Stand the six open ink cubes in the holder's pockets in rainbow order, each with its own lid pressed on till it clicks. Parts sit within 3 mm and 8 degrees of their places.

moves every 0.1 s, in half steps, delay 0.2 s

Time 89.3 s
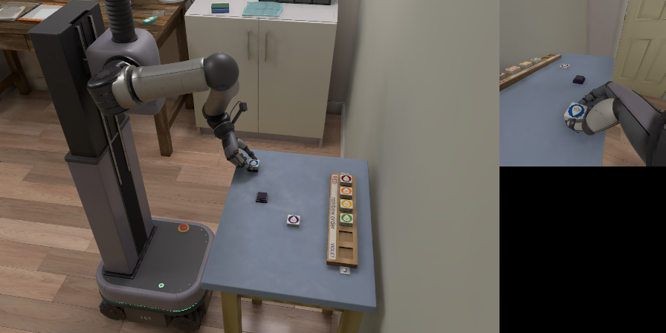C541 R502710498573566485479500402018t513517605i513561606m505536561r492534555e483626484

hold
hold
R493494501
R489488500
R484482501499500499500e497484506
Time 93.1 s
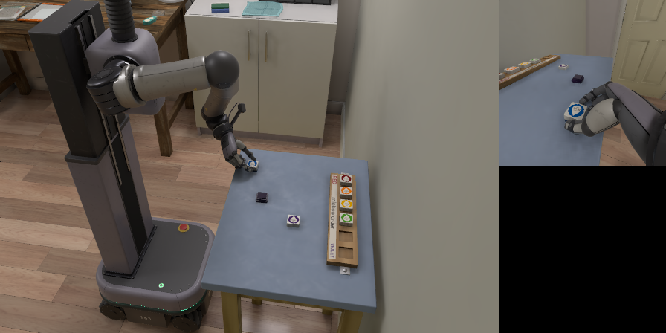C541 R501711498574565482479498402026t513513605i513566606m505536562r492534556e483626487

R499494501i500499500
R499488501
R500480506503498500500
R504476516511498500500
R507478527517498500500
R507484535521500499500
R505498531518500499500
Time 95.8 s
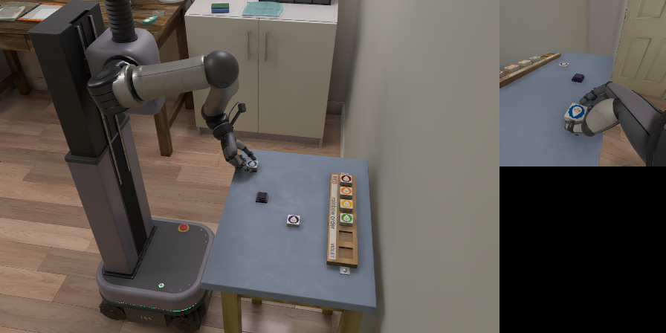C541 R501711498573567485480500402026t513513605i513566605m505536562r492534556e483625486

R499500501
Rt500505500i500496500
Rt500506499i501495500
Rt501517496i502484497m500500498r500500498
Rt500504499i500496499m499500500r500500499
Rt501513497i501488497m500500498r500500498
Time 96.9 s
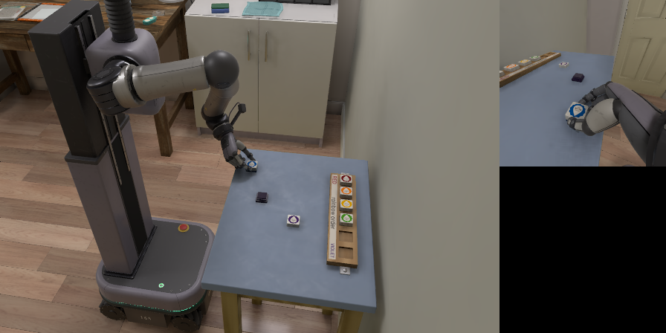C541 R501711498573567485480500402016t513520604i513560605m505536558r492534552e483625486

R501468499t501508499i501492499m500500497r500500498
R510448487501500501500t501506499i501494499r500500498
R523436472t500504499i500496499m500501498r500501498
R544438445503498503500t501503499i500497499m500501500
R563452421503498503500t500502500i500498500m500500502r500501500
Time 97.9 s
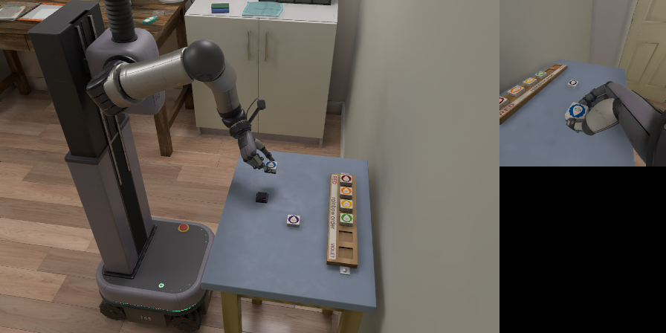C541 R518698477571569488480503402018t513518605i513561605m505537557r492535551e474610465

R586498393503498503500i500498500
R586498393m500500502r500499501
R584498394504498501500t500501500i500499500r500499501
R584498394r500500502
R584498394504500501500m500500501r500500501
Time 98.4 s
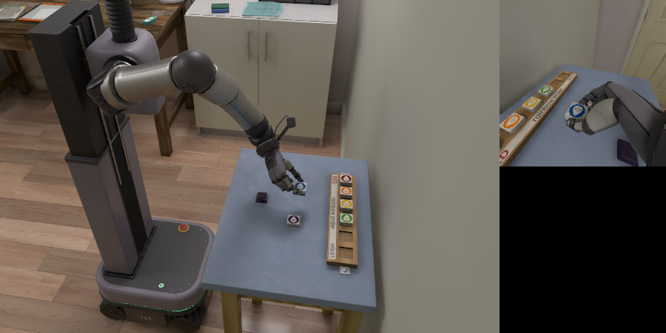C541 R536698455570570490481505402018t513518605i512562606m505537560r492534553e470612455

R583500396r500500501
R581506400503500503500
R573516411m500500501
R560526427503498500500
R538534454503498500500
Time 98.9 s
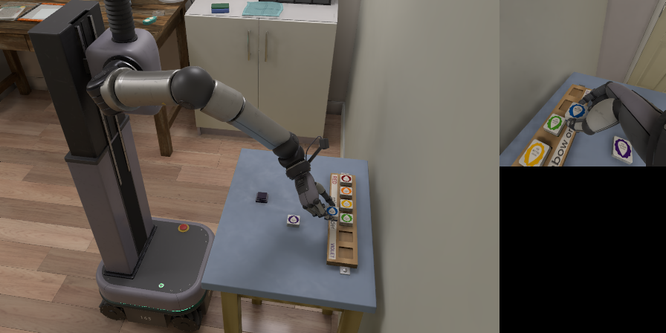C541 R555699431569572492481507402019t513518605i512562606m505537561r492534554e471620450

R520534478
R509524494
hold
R500502503
hold
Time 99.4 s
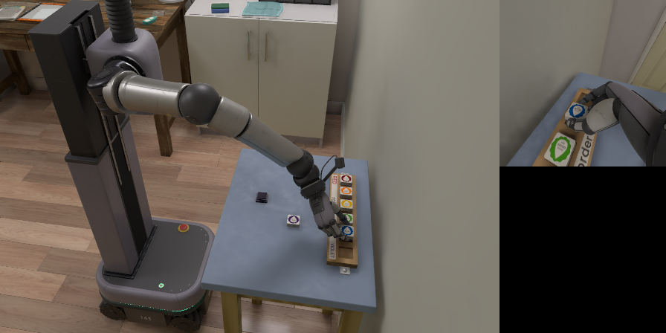C541 R559705426569572493482508402019t513518605i512562606m505537561r492534554e473628451

hold
hold
hold
R499496504
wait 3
R499500504500500503500
R499502504499500504500
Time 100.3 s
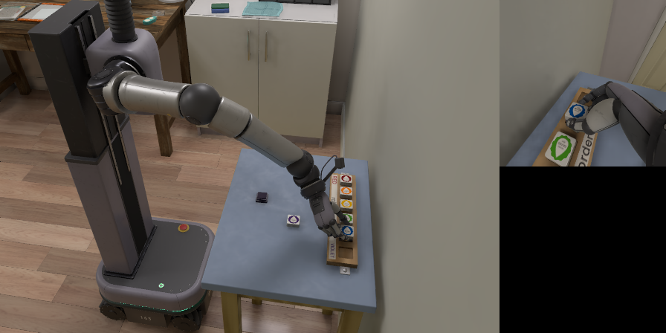C541 R559705426569572493482508402019t513518605i512562606m505537561r492534554e473628451

R499504504
R499504504
R500502500
R501500499
R501500499
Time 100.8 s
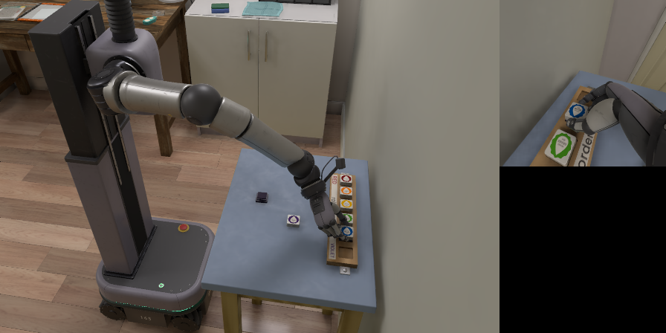C541 R559706427568573493482507402019t513518605i512562606m505537561r492534554e474629451

R499502501497500497500
R497504506492500494500
R496506507485500490500
R496506507485500490500
R496504507489500491500
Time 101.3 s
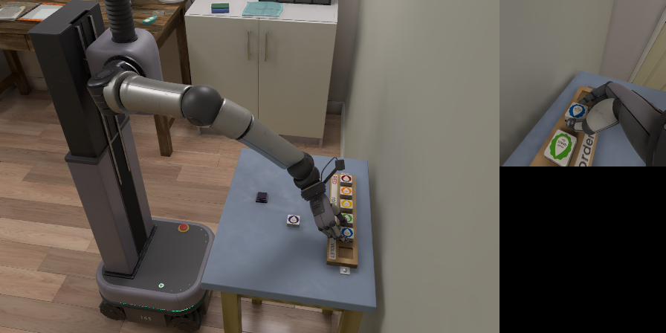C541 R559707427570571490482504402019t513518605i512562606m505537561r492534554e474630452

hold
R497498503497500497500
R499498501
hold
hold
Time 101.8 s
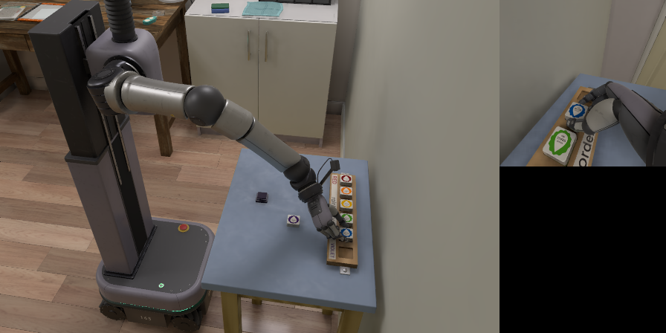C541 R559708427572568487482500402019t513518605i512562606m505537561r492534554e475630454

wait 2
Rt500501500i500499500
Rt500499500i500501500
Rt500498500i500502500
Rt500496500i500504500
Rt500496500
Ri500502500r500500501
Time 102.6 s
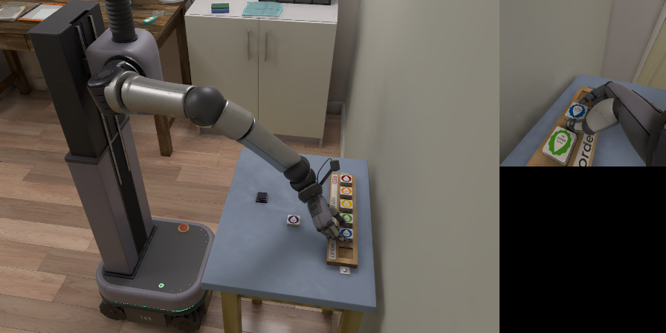C541 R559708427572568487482500402023t513515605i512565606m505537561r492534554e475631454

Rm500500501
R499496501
R497486503i500499500
R493474504
R474466514
R450468527
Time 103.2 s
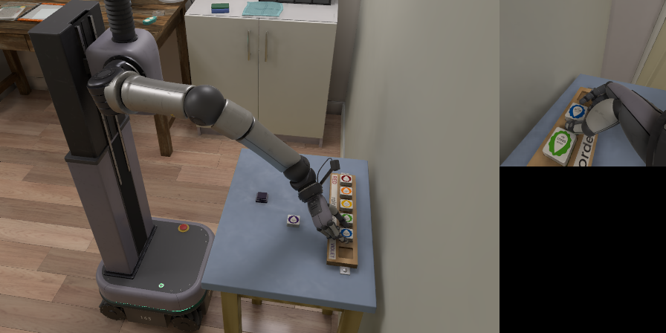C541 R559706427572568487482500402025t513513605i512565606m505537562r492534555e475629453

R423474539
R404484550
R392494556
R391502557
R401512550
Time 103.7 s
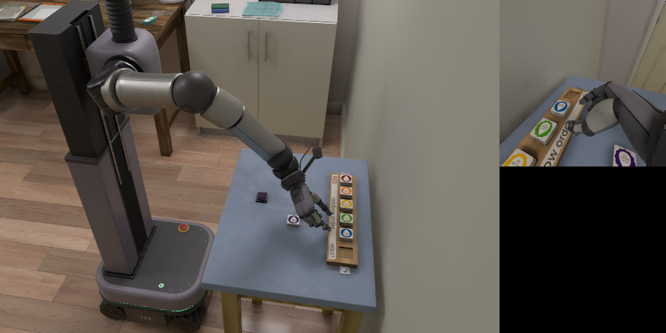C541 R544702435572568487482500402025t513513605i513565606m505537562r492534555e469618450

R418522542501498501500
R445530529
R469532517
R486524508
R496512504
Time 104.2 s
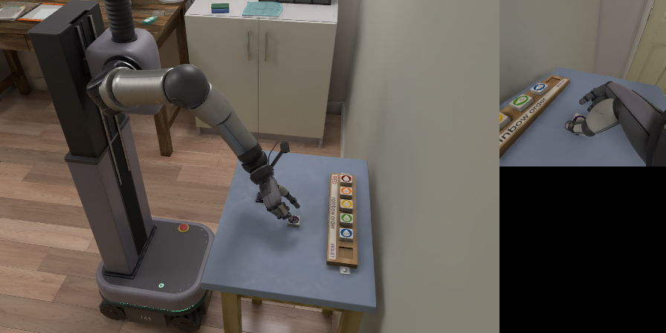C541 R528707442572568488483500401025t513513605i513565606m505537562r492534555e468616448

hold
hold
hold
R499504501
R499510501
R499516501
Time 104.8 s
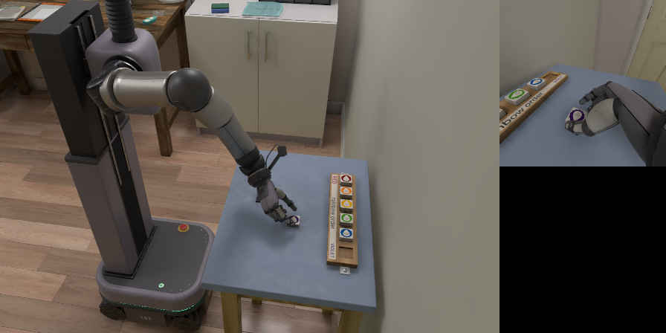C541 R527708443572568488483500401025t513513605i513565606m505537562r492534555e468617448

R500518503
R500516503
R500512503
hold
hold
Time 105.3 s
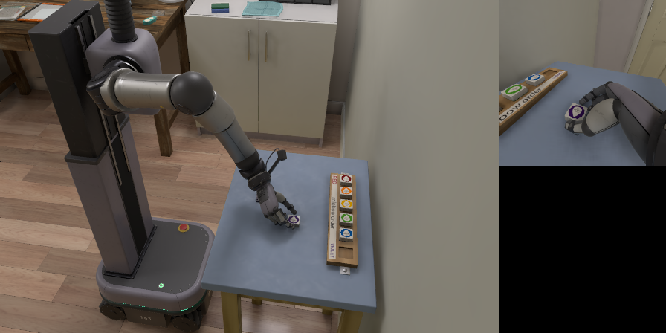C541 R527712443572568488483500401025t513513605i513565606m505537562r492534555e470620449

hold
Rt500504500i500496500
Rt500513498i501487498m500500499r500500499
Rt501522495i502479495m500500497r500500497
Rt501518496i502483496
Rt501509498i501492498m500500497
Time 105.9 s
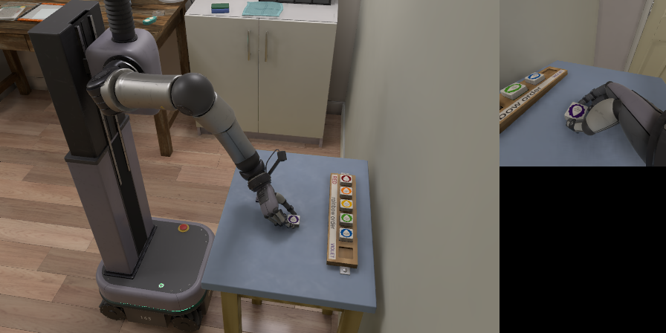C541 R527712443572568488483500401016t513519604i513559605m505537560r492534553e470620449

Rt500499500i500501500m500500497r500500498
R499496501r500501498
R499486501m500500501r500501500
R496474504t500502500i500497500r500500502
R486462514t500505499i500495499r500500502
R473454530i501495499m500500499r500499500e482466496
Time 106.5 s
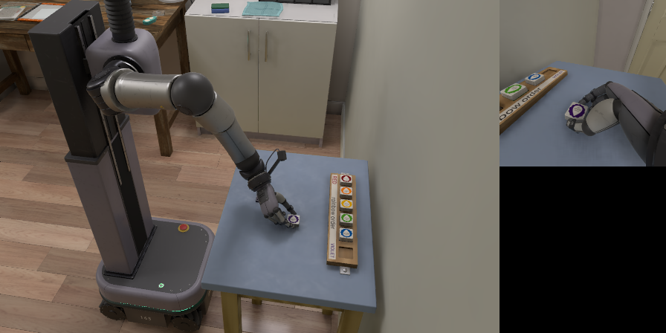C541 R527711443572568488483500401019t513517604i512561605m505537558r492535552e469619449

R452460551r500500499e486470500
R433470566t500504500
R422484577500498500500
R420494579t500505499i500495499r500500499
R429502573m500500499
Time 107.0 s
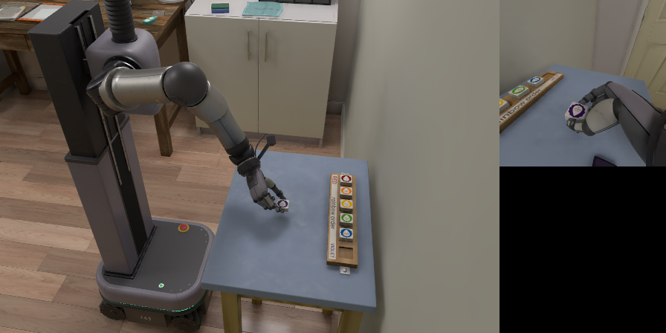C541 R517704452572568488483501401018t513518605i513560605m505537558r492534552e467613449

R439508563500498500500i500496500
R457514545t501504500
R472518528t501505500
R487514513t501504500
Rt500503499i500497499m500500501
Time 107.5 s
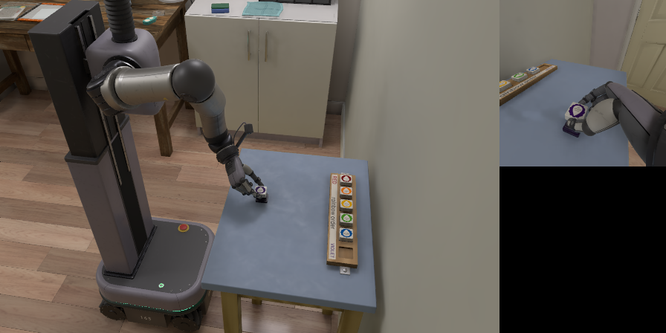C541 R505706464572568489485500401018t513518605i512560605m505537557r492534551e471616454

Rt500502499r500500501
Ri501498500m500500502
Rt500502500m500500502r500500502
Rt500504500i501497500
Rt500503500
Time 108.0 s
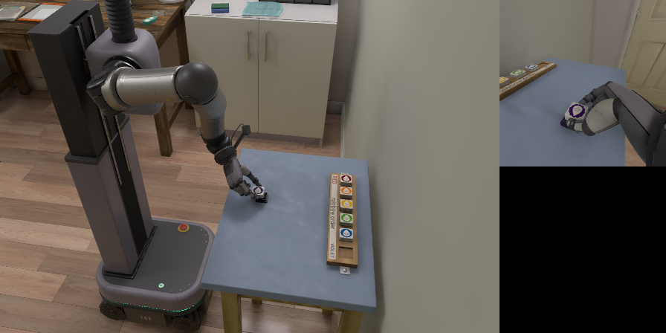C541 R505707465572568489485501401018t513518604i513561606m505536559r492534552e472617454

hold
Rt500502500i500498500
R501500501t500501500
Rm500500501
Rr500500501
hold
R499498501m500500501
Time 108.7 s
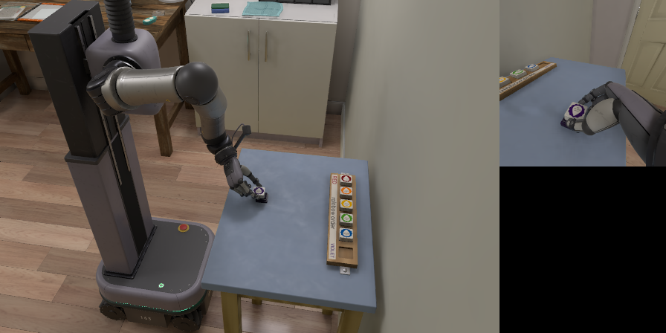C541 R505707465572568489485501401019t513517605i513561606m505536560r492534554e472617454

Ri500499500
R503500503
R513504504497502500500t500501500m500500501r500500501
R517508506497504500500
R514510506
R507510504
R501510501
R499510501
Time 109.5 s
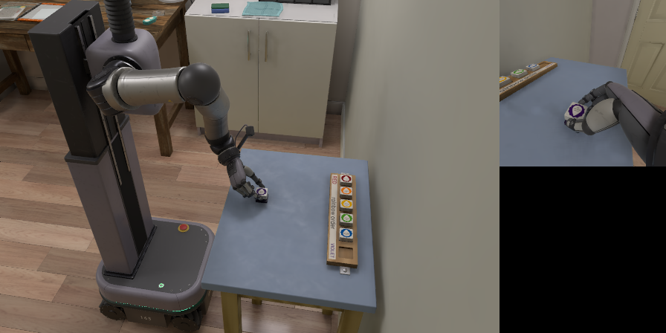C541 R507709465572568487483499401019t513517605i513561606m505536561r492534555e474619456

R499508501
hold
R500502503
hold
hold
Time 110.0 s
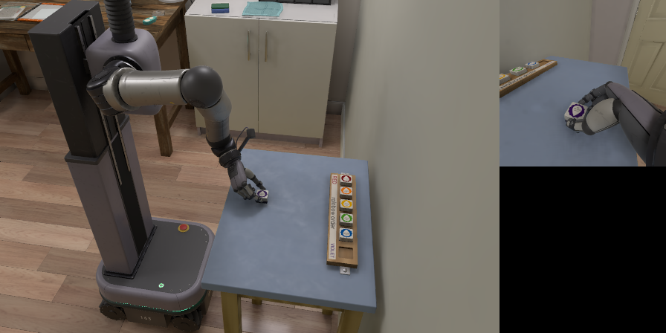C541 R507710465572568487483500401019t513517605i513561606m505536561r492534555e474620456

hold
Ri500499500
Rt500499500i500499500
Rt500498500i500502500
R500498500t500497500i500503500
Rt500496500i500505500
hold
Rm500500501
Rr500500501
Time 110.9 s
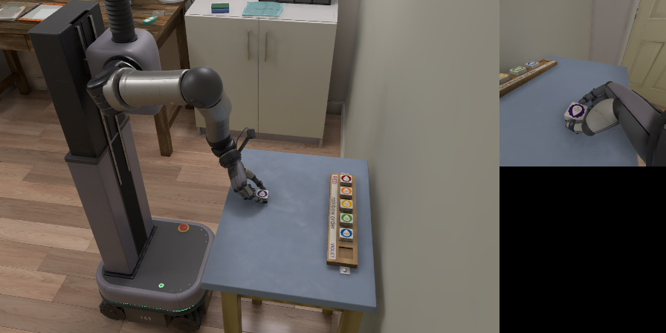C541 R507711465572568487483499401024t513514605i513565606m505536561r492534555e474620456

R499494501i500500499
R499488501
R500480508503500500500
R503476517509498497500
R504478530513498496500
R505486537517498494500i500499500
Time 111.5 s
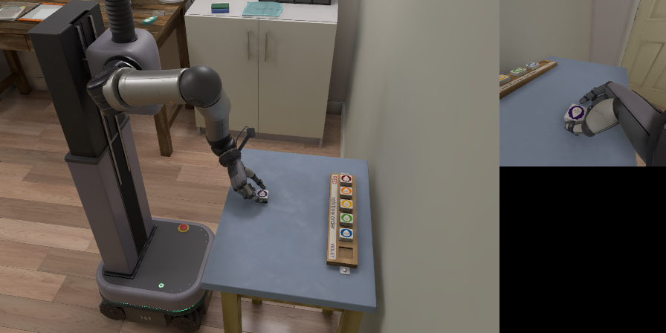C541 R507709465572568488483500401026t513513605i513566605m505536562r492534555e473618456

R504498533514500494500
R503512520
R500526508
R500536503
R500540503501498501500
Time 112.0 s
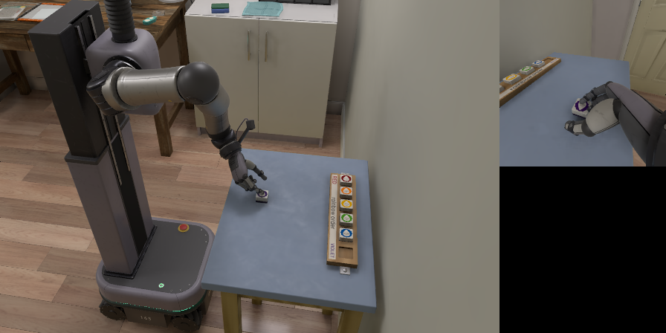C541 R508708471575566494484510402025t513513605i514565605m505536562r492534555e473619456

R500538503i497502501
R503526503i494503501
R504506501
R506492500i491503501
R504482501
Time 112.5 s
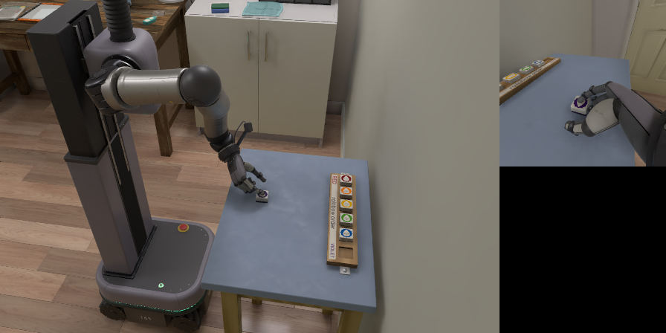C541 R508709471576565493484508402025t513513605i518564605m505536562r492534555e475621457

R500482494503500503500i493503500
R496488479494500503500
R495498469487500501500i499501500
R495514466483500503500i501499500
R495524475486500503500
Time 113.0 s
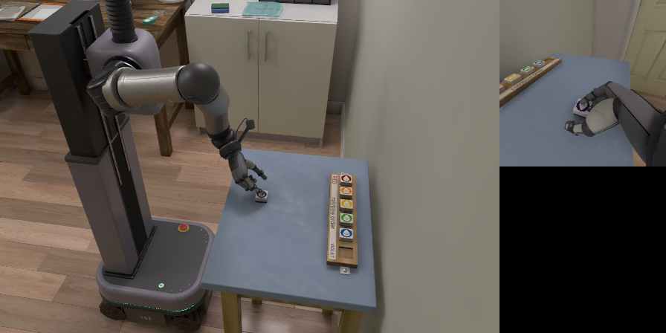C541 R508706469574567493484507401026t513513605i511567606m505536562r492534555e472617455

R497526486
R497518494i501499500
hold
hold
R500500503
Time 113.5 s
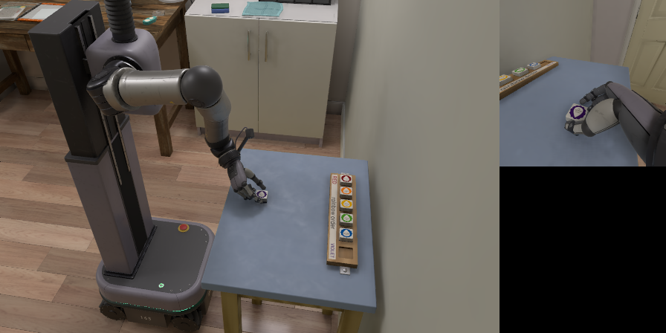C541 R507711465573567488484500401026t513513605i512566606m505536562r492534555e474621456

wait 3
Rt500505500i500495500
Rt500506499i501493499
Rt501517497i502482496m500500498r500500498
Rt500504499i500495499m499500500r500499500
Rt499500500i500501500m500500501
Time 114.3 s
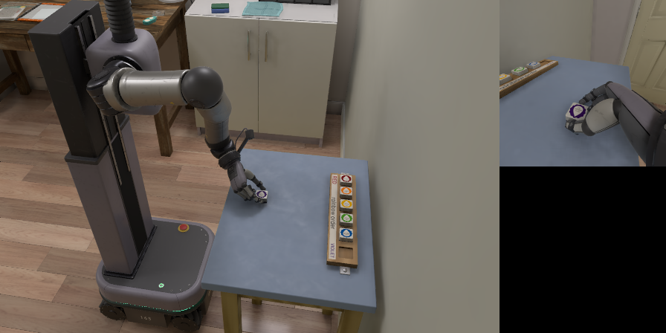C541 R507711465573567488484500401019t513517604i513561605m505536562r492534555e474621456

Ri499502500m500500501r500500501
R499496501
R500484500t500501500
R501468499
R513448487501502501500
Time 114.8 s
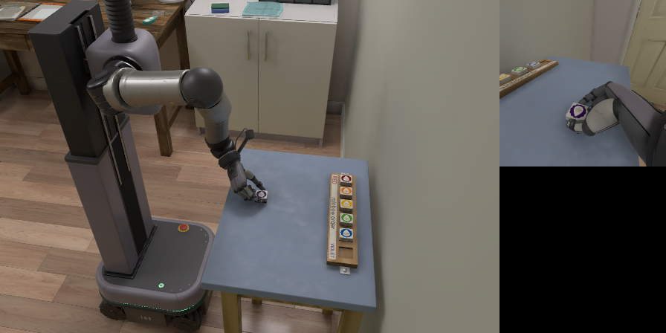C541 R507711465573567488484500401019t512517604i512562605m505536562r492534555e474620456

R527436473503502503500
R553440448504502501500i501499500
R574454424504502501500t501501500
R590474409504502501500
R594488402504502504500
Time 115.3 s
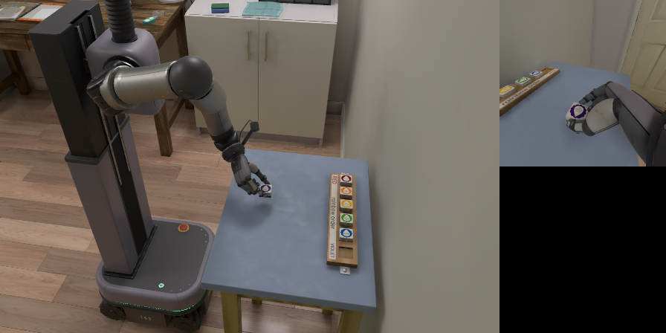C541 R513700459572568489483501401019t512517604i513562605m505536562r492534555e466610450

R595494400i500498500
R595496400503500503500
R595498400503500503500
R595498403503500503500
R595500403503502503500
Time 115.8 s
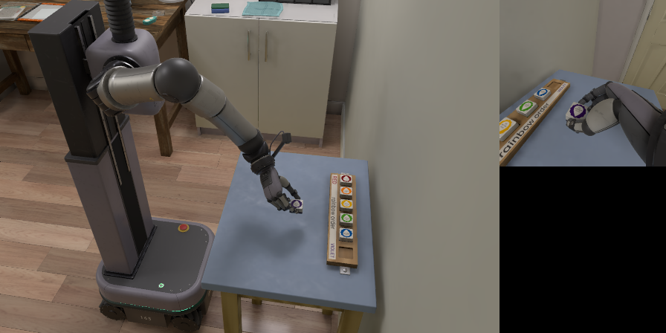C541 R533698438571570490482504402019t513517604i513561605m505536562r492534555e463612445

R593504406504502501500
R583514416504502501500t500502500i499498500
R568524430504502501500
R547534454
R526536475501500501500
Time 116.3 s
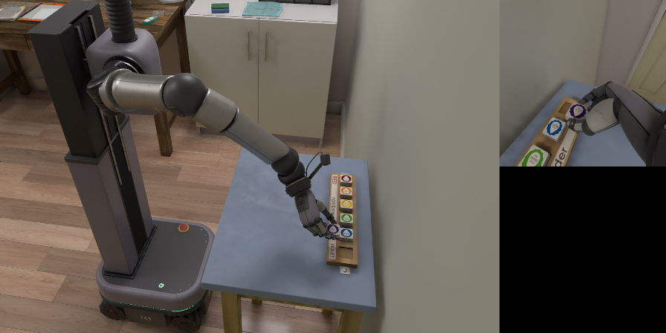C541 R554700417569572492481507402019t513517605i512561606m505536562r492534555e468623446

R510526493501500501500
hold
Ri501498500
hold
hold
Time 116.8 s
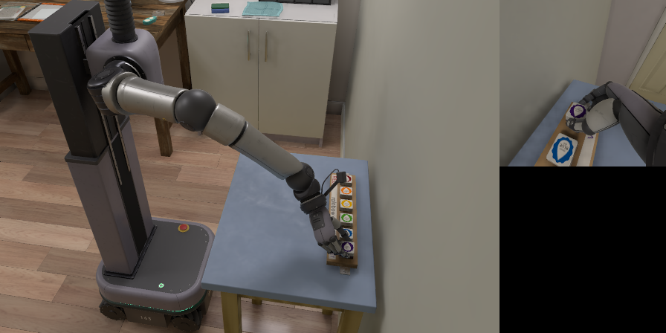C541 R557705413568573492481508402018t513518605i512561606m505536562r492534555e471629447

Rt499502500
hold
hold
Ri500498499
hold
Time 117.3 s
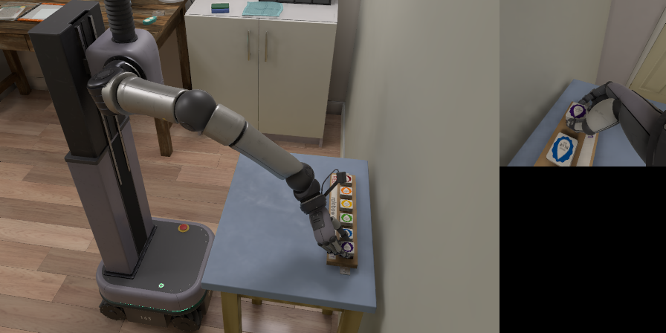C541 R557705413568573492481508402018t512518605i513561606m505536562r492534555e471629447

hold
hold
R500498503504500507500
R500500503508500511500t501502499
R500502503508500511500
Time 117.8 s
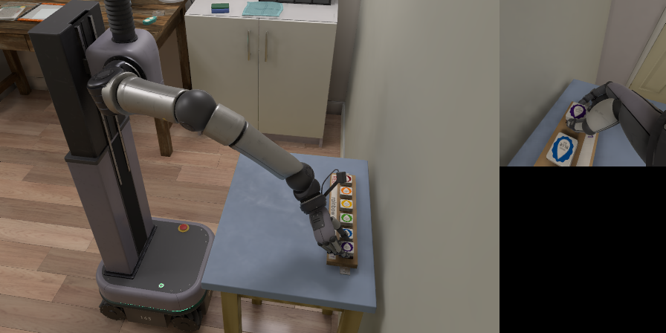C541 R557705414568573492481508402018t512518605i513561605m505536562r492534555e471629447

R499504501
R500502500
R501502499
R500502500499500499500i500498500
R499502501497500497500
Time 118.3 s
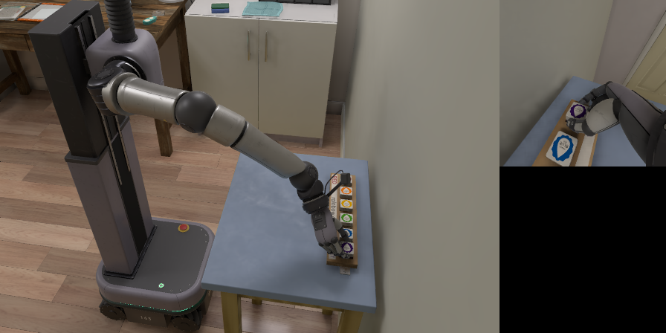C541 R558706413564577495480511403018t513518604i513561605m505536562r492534555e471631447

R497502503490500493500
R497504506485500490500
R496504507485500490500
R496504507489500491500
R497502506t501501500
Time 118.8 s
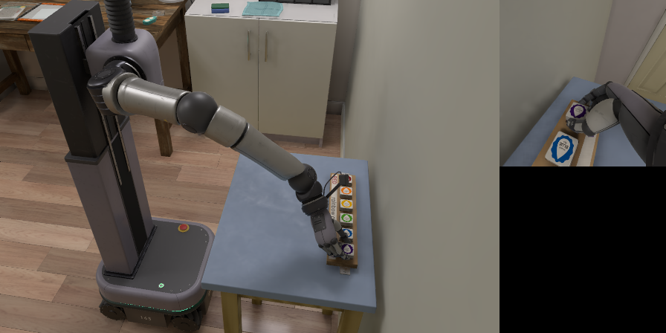C541 R558707413567574491481506402018t513518604i513561605m505536562r492534555e472631448

hold
hold
hold
Rt500497500i500502500
Rt500496501i500503500
Ri500504500
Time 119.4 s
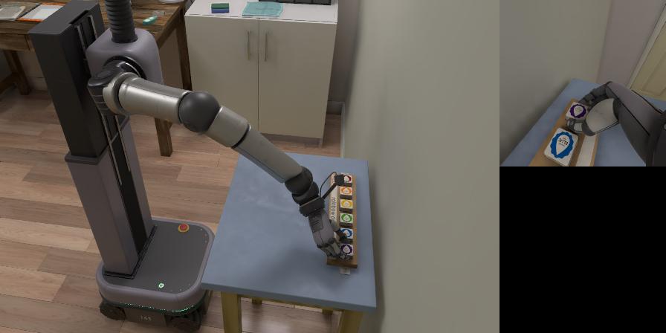C541 R557708414569572489481503402019t513517604i513561605m505536562r492534555e473631449

Rt500498500
hold
hold
R499494501
R499486501
R496472501
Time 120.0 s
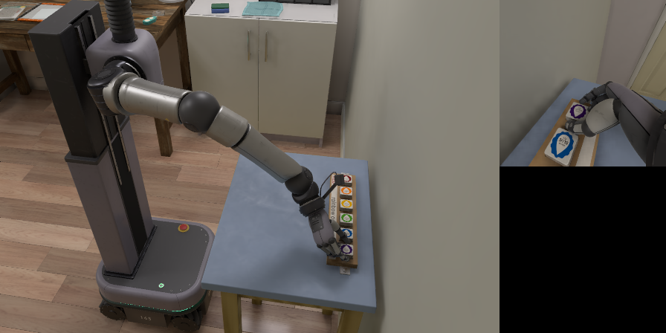C541 R557708414569572489481503402024t513514604i513565605m505536562r492534555e473631449

R492452500
R480436497
R462420493
R441414488
R425416484
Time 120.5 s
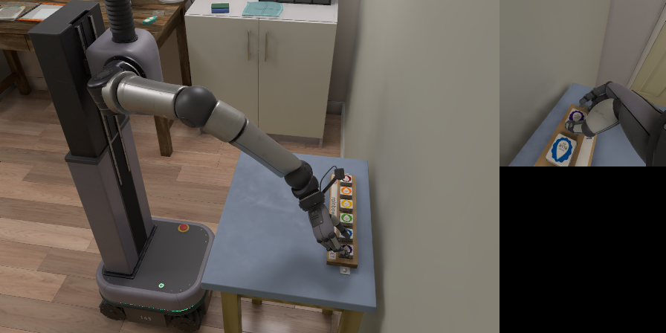C541 R555698413569572489481503402024t513514604i513565605m505536562r492534555e469623446

R415424482
R419438484
R428450487
R444464488
R458476491
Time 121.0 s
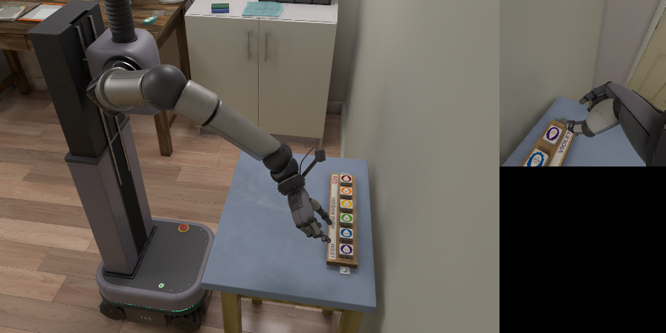C541 R539683409569571489481503402024t513514604i513565605m505536562r492534555e453608438

R476486496
hold
hold
hold
hold
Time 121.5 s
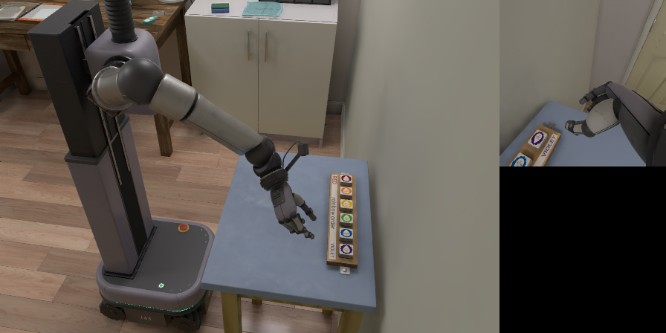C541 R533680408569572489481503402024t513514604i513565605m505536562r492534555e447605436

hold
hold
hold
hold
hold
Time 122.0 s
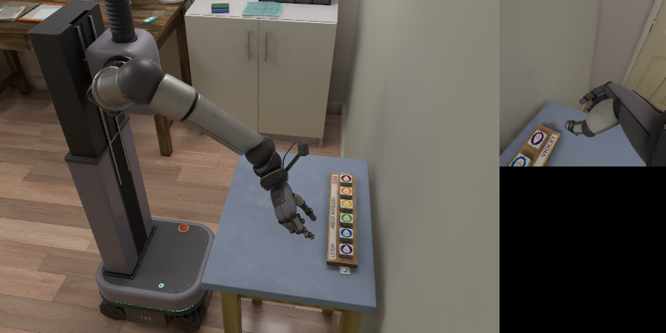C541 R533680408569572489481503402024t513514604i513565605m505536562r492534555e448605436

hold
hold
hold
hold
hold
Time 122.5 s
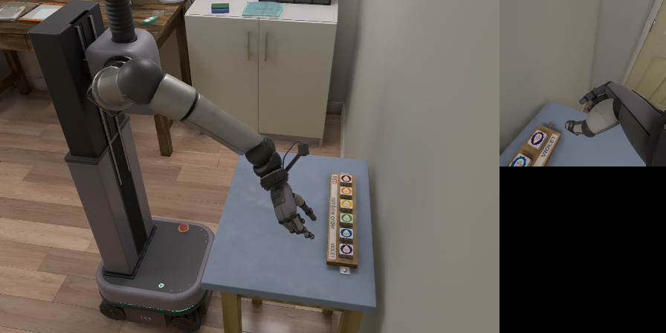C541 R533680408569572489481503402024t513514604i513565605m505536562r492534555e448605436

done
